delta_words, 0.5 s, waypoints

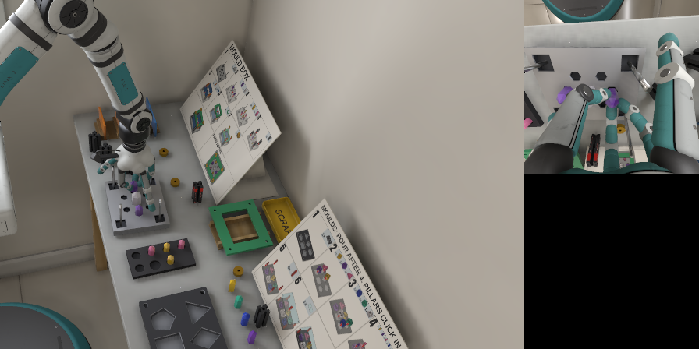R -159 1282 1131, 0 100 0, 59 0 81, 14, tips 0 -15 146, 97 -32 142, 9 13 146, -9 12 146, -97 -31 142. Base. Camera 1335, 11 72 68, 99 -15 0

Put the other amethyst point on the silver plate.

R down 10 tipaway 0 close 14t500511494i500500500m495489494r505494496l497499498 B500500500
